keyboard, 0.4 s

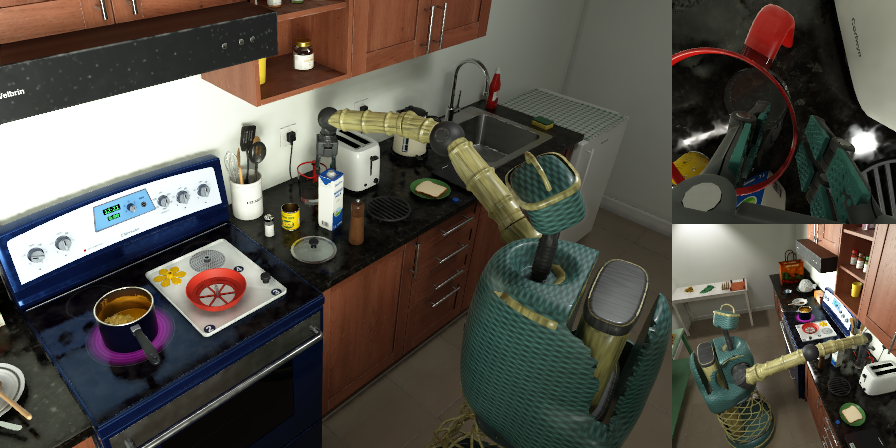R -22 1105 1968, -6 100 -1, 99 6 10, 40. Base. Camera 1224, 1 57 82, 100 -2 0

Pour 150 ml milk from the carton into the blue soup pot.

> a1 r4 l1 x1
